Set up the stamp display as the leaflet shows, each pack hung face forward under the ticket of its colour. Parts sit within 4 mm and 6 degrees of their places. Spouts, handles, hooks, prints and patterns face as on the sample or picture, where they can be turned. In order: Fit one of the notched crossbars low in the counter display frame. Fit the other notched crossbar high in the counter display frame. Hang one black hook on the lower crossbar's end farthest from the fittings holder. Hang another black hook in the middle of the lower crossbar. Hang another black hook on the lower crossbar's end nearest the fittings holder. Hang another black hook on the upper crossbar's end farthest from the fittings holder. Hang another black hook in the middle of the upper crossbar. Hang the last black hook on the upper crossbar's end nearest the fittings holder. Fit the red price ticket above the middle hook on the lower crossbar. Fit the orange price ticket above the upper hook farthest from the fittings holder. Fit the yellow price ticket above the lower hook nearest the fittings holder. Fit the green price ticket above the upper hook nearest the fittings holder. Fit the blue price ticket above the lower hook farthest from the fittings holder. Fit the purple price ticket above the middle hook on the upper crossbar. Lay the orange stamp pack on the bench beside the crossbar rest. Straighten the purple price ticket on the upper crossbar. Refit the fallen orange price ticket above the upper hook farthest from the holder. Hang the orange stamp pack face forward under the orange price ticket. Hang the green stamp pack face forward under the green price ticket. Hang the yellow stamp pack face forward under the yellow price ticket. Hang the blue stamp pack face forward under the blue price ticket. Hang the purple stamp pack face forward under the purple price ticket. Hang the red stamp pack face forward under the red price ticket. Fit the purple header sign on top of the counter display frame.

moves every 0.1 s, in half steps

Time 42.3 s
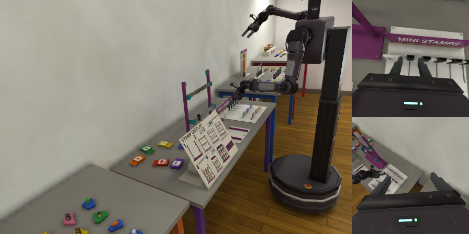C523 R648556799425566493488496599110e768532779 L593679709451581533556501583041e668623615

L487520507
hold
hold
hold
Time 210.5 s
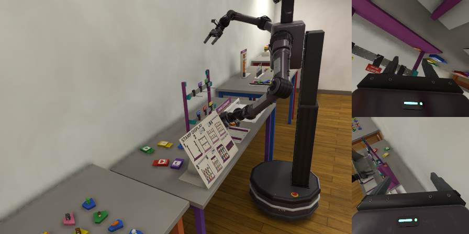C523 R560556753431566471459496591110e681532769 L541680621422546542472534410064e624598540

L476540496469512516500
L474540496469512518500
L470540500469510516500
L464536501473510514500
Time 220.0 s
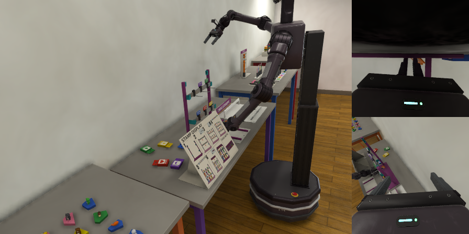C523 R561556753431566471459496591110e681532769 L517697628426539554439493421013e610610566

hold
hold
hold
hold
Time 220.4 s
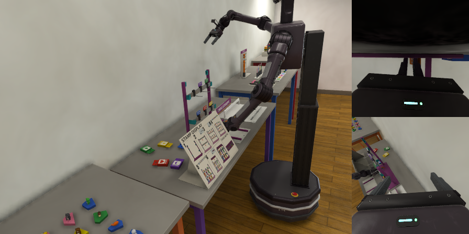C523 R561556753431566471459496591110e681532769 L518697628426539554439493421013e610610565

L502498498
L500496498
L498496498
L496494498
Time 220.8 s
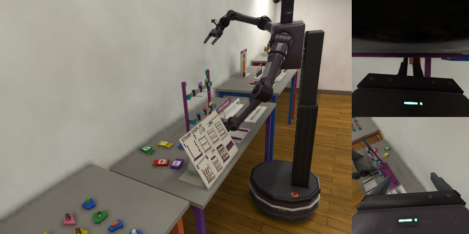C523 R561556753431566471459496591110e681532769 L517697628426539554439493421013e610610565

L494490498
L494488498500496500500
L498490500
hold
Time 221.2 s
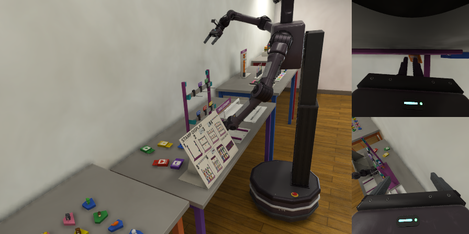C523 R560556753431566471459496591110e681532769 L516695628425540553440493420013e610609564

hold
hold
hold
hold
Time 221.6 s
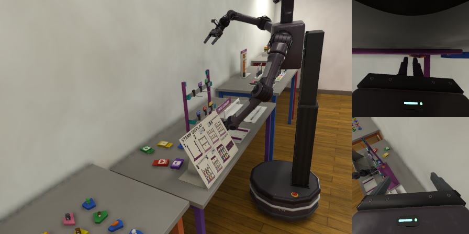C523 R561556753431566471459496591110e681532769 L516695628425540553440493420013e610609564

hold
hold
hold
L484498499506498496500
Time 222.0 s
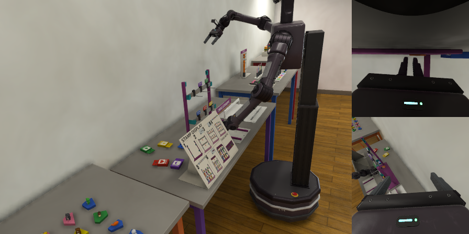C523 R561556753431566471459496591110e681532769 L516695628425540553440494420013e610609564

L466496499511494491500
L459496507509494493500
L463500515502494496500
L465500517500496500500
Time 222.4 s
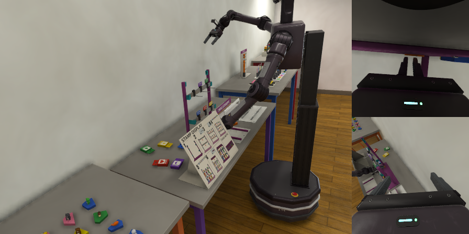C523 R560556753431566471459496591110e681532769 L508695629425540552443500418013e606610570

L471498518
L481502513
L491504507
L498504502
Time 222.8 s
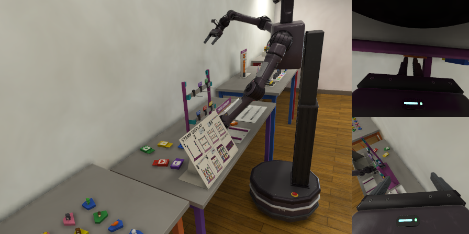C523 R560556753431566471459496591110e681532769 L503696633424540552444500417013e603610578

L502504498
L509502493
L517500493
L523498492500502500500
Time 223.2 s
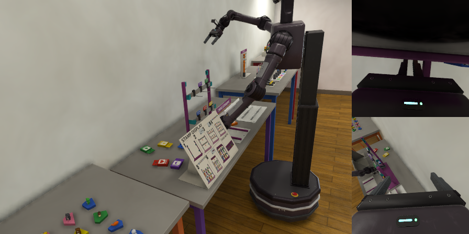C523 R561556753431566471459496591110e681532769 L505697632424540552444500417013e604611577

L525498492500504500500
L525498494500506500500
L525498494
L526500496500504500500
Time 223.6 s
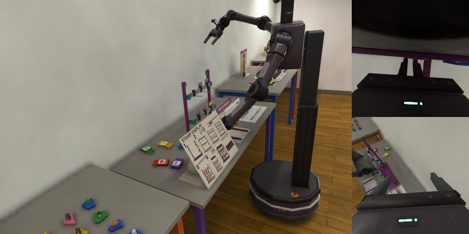C523 R561556753431566471459496591110e681532769 L509697630426540554441500419013e606610572

L526500496
L522500498500502500500
L518500499500502500500
L512500499
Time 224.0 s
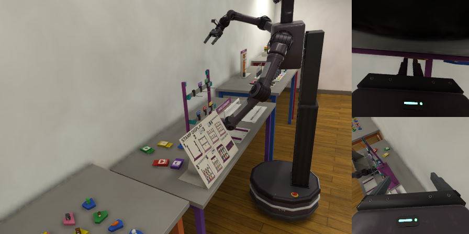C523 R561556753431566471459496591110e681532769 L514697630427540555440500420013e608610568

hold
hold
L502494498500500498540
L502488498500498498540
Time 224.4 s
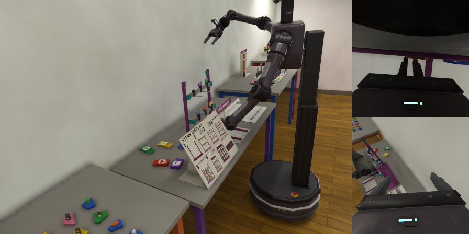C523 R560556753431566471459496591110e681532769 L514696630427540555440500420013e608610567

L503486490500486498540
L508490481498472498540
L510494479498466498531
L508496481498468498500
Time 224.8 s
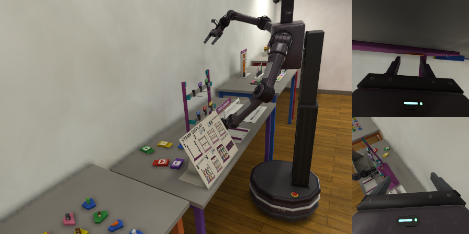C523 R561556753431566471459496591110e681532769 L515695626418542539457500410057e612610564

L503498486498470496500
L499500490498468496500
L498500494500468498500
L500500494500470498500
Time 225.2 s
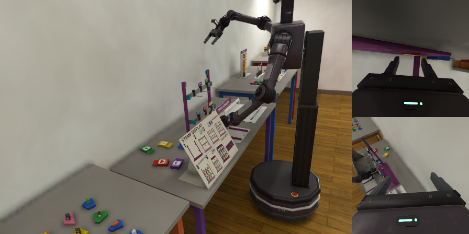C523 R560556753431566471459496591110e681532769 L515695624412545519479500402060e615614568

L501500492498470498500
L500500494498470498500
L498500496500474498500
L500500496500482498500
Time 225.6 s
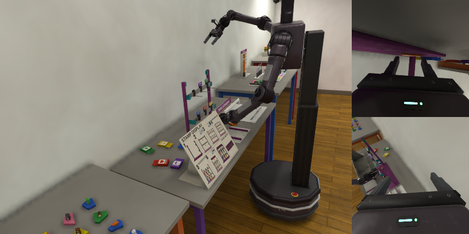C523 R561556753431566471459496591110e681532769 L515695623411546501499500400060e616617576

L500498496500490498500
hold
hold
hold
L502504500500504500500
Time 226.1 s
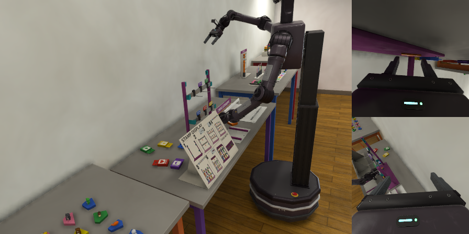C523 R561556753431566471459496591110e681532769 L515695623412547498502500400060e616617578

L504508500500506500500
L504508498
L502506498
hold
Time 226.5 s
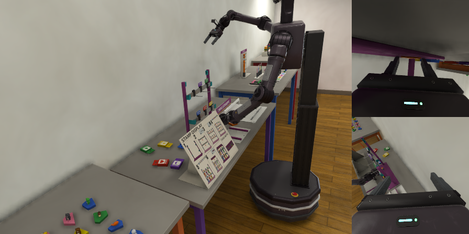C523 R561556753431566471459496591110e681532769 L515697623412547500500500400060e616617578

hold
hold
hold
L500500498500500500488
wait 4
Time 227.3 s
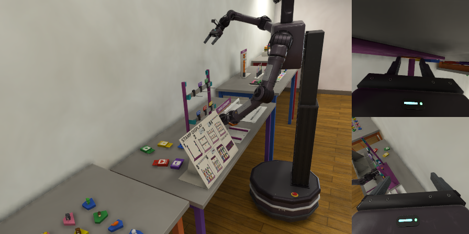C523 R561556753431566471459496591110e681532769 L515697623412547500499500400048e616617578

hold
hold
hold
L506500500500506500500
L512500501500512500500
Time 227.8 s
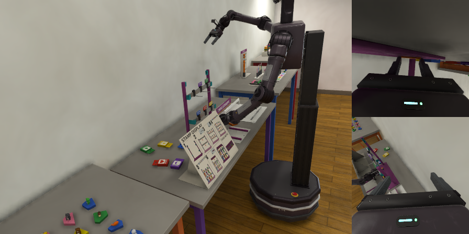C523 R561557753431566471459496591110e681532769 L516697624412547503496500400048e616617577

L516500499500516500500
L518500499500518500500
L520500500500518498500
L520500500500518498500
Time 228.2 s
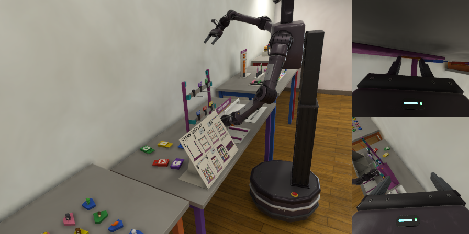C523 R561556753431566471459496591110e681532769 L519697624413547515484500401048e617615570

L518500501500516498500
L518500501500516498500
L518500501500518500500
L518500501500518500500
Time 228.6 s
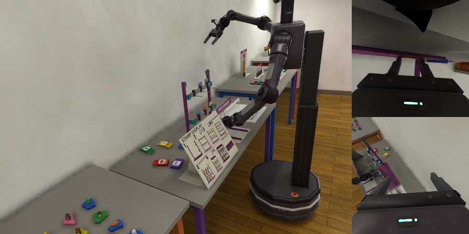C523 R561556753431566471459496591110e681532769 L522697624415547524473500404048e617613564

L518500501500518498500
L518500501500518498500
L516500501500516498500
L516500499500516498500
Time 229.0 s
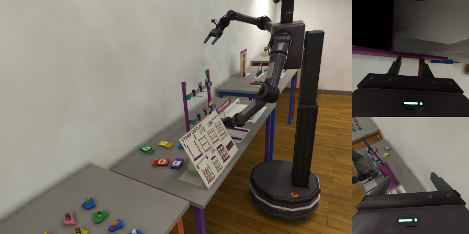C523 R561556753431566471459496591110e681532769 L526697625420548536459500409048e616610559

L518500501500518500500
L518500501500518500500
L516500501500516498500
L516500499498514498500
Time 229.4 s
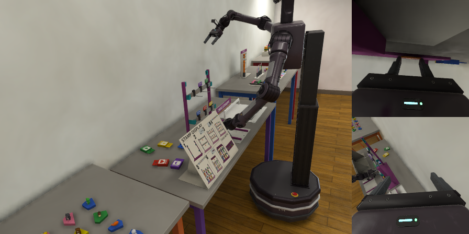C523 R561556753431566471459496591110e681532769 L529697625426549546448500415048e615607556

L514500499500512498500
L512500497500508500500
hold
hold
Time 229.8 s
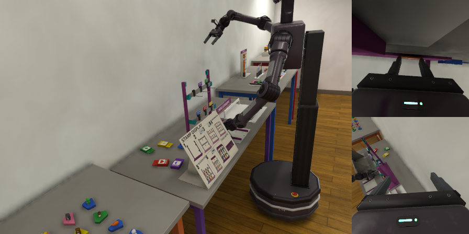C523 R561556753431566471459496591110e681532769 L531697625428549549443500417048e615606554

hold
L502500500500500500510
hold
hold
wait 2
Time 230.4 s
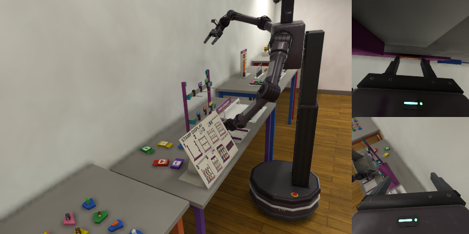C523 R560556753431566471459496591110e681532769 L531697624428549549444500417057e615606554

hold
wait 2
L504500500493500489500
L506498498486500479500e487480483
L508500497484502475500
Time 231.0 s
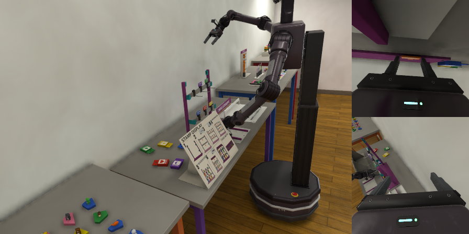C523 R560556753431566471459496591110e681532769 L532697625434559546443500418058e614604552

L508502495484502477500
L507504492484500477500
L509508493486500479500
L509510493489500483500
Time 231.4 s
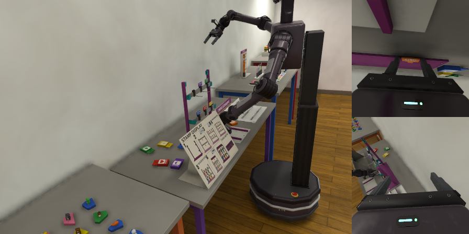C523 R561556753431566471459496591110e681532769 L533699623445574538443500418058e610600550

L502504498495500492500
L498500500496500496500
L498500500
hold
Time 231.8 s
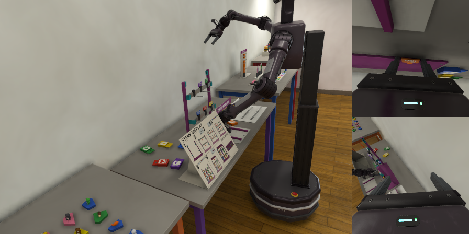C523 R561556753431566471459496591110e681532769 L533699623447577536443500418058e608599550

hold
L498500500502500502489
hold
hold
hold
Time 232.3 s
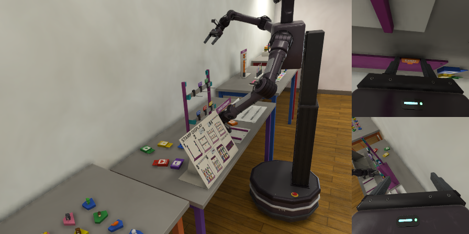C523 R561556753431566471459496591110e681532769 L534699623447577537443500418052e609599550

L498500500500500500500
hold
hold
hold
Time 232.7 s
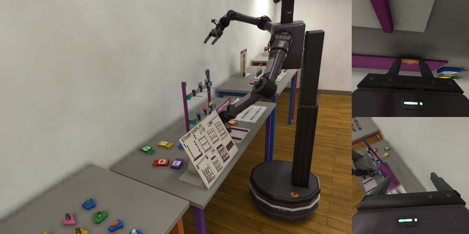C523 R561556753431566471459496591110e681532769 L534699623447577536443500418048e608599550

L498494500
L500490500
L502482498
L504480498
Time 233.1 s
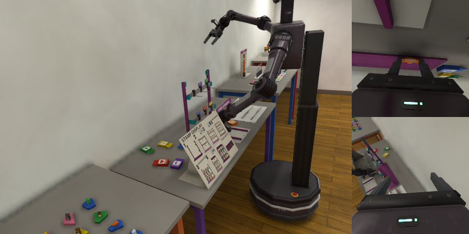C523 R560556753431566471459496591110e681532769 L533697623447577536443500418048e608598549

L502486500
hold
hold
L502498500
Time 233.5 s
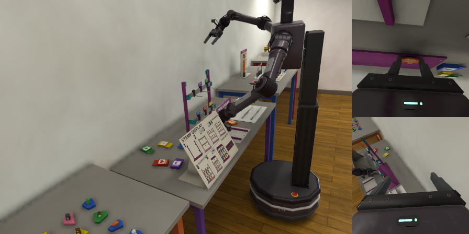C523 R561556753431566471459496591110e681532769 L533696623447577536443500418048e608597548

L502494500
L506470498502498498500
L512444501506494496500
L522440506513486491500
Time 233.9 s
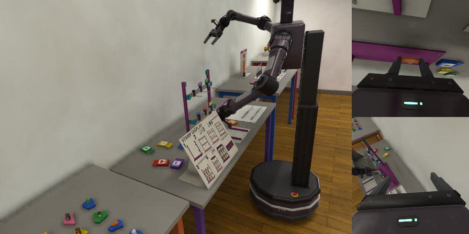C523 R560556753431566471459496591110e681532769 L535688623448577537446504416048e609594545

L529448508517480487500
L531454510519476485500
L529456512521474484500
L525458512523474482500
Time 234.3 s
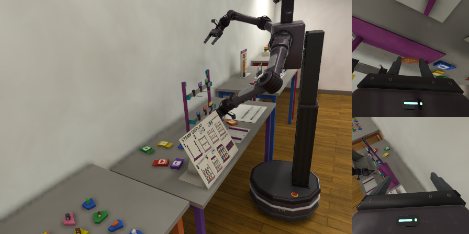C523 R561556753431566471459496591110e681532769 L541678626450577540464523410048e611589540

L523458512523476482500
L521458512521476484500
L517456509521474484500
L515456509523474484500
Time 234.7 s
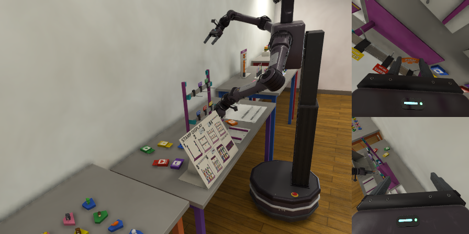C523 R560556753431566471459496591110e681532769 L545668628452576543486542410048e612585536

L511456509523474484500
L510458507521474484500
L506456506521474484500
L504456506521474484500
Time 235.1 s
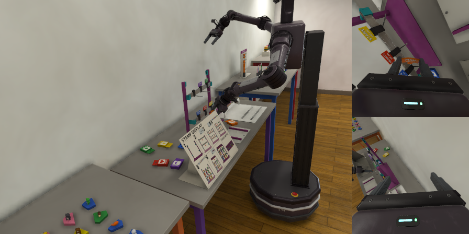C523 R560556753431566471459496591110e681532769 L547659630452575546510557418048e612580533

L500456506521472486500
L498458506523472486500
L496458504523474484500
L494458504521474484500
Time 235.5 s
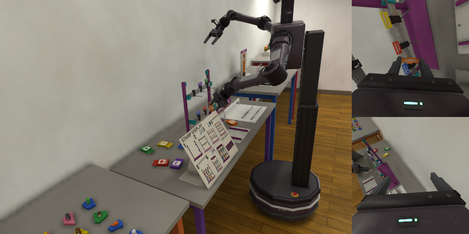C523 R561556753431566471459496591110e681532769 L546650631451573549533567433048e612576532

L494458504521474484500
L492458501521474484500
L490458501521474486500
L488460501521472486500
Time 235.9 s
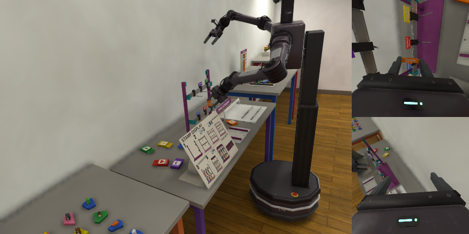C523 R560556753431566471459496591110e681532769 L543641632450570550553571453048e612573530

L488460501523472484500
L486458501523472484500
L484460501521474486500
L482460501521474486500
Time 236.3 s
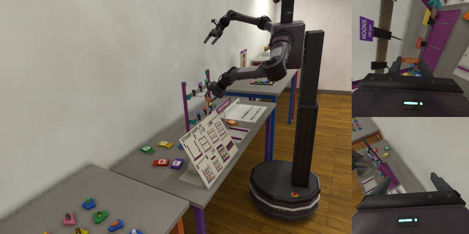C523 R560556753431566471459496591110e681532769 L539633632447568551569569478048e611570530

L484460499521472484500
L484460499521472484500
L484460499521474486500
L484462499521474486500
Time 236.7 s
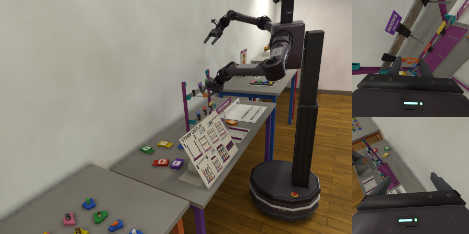C523 R560556753431566471459496591110e681532769 L535624633445566551578562504048e611570530

L484462499521472484500
L484464497521472484500
L484464497521474486500
L484466497523472486500
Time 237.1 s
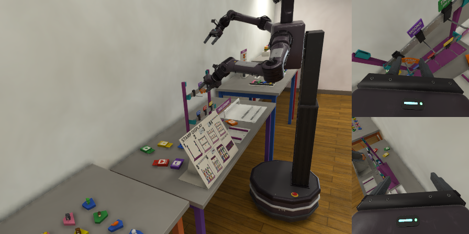C523 R560556753431566471459496591110e681532769 L531616632442564550581549531048e610572531

L484466495523472486500
L484466495521474486500
L486468495521474484500
L488472495521472484500
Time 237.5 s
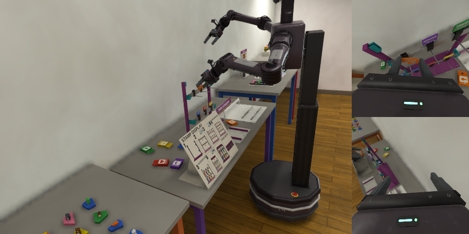C523 R561556753431566471459496591110e681532769 L528610632440563549578535552048e609575533

L488476495521472486500
L491482491521474486500
L493488489523474486500
L493496487523474486500
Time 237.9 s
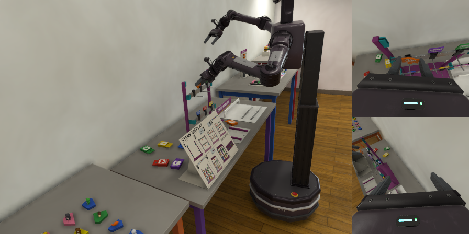C523 R560556753431566471459496591110e681532769 L525606630437562547568515571048e608578535

L493502489521474488500
L486504499517480489500
L475504508513486493500
L471508516
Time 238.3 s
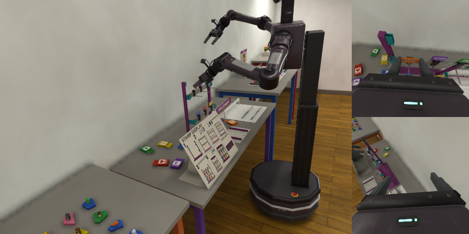C523 R561556753431566472459496591110e681532769 L520607631435562545556499583048e607582537

L474512520
L485506513
hold
L504498498
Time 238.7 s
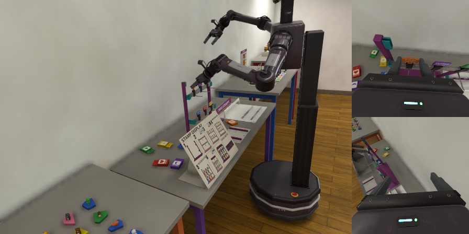C523 R560556753431566471459496591110e681532769 L517609633435562545556499583048e605586541

hold
hold
hold
hold
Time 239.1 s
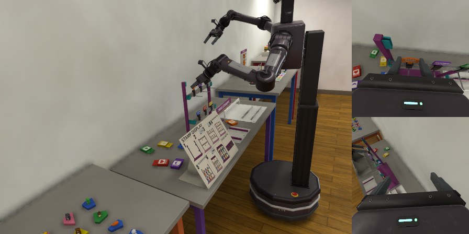C523 R560556753431566471459496591110e681532769 L517609633435562545557500582048e605586541

L502500498
L502504498
L502506498
hold
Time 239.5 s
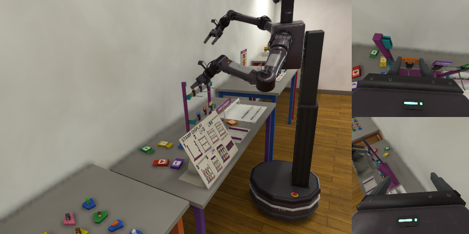C523 R561556753431566471459496591110e681532769 L517610633435561545557500582047e605586541

hold
L502502498
hold
hold
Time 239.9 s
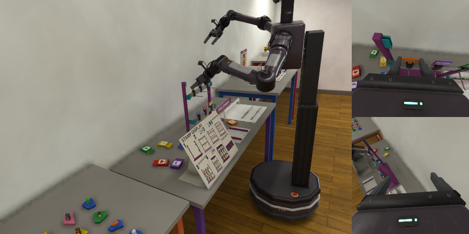C523 R561556753431566471459496591110e681532769 L517610633435561545557500582047e605586541

L502496498
L502492498498498500500
hold
hold
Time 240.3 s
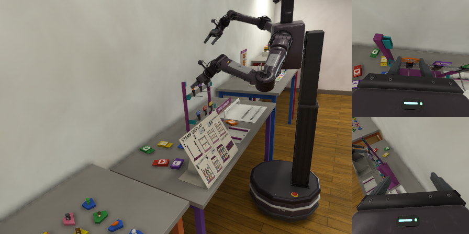C523 R560556753431566471459496591110e681532769 L517609633435562544556500583048e604586542

L502502500
L502504500
L502504498
hold
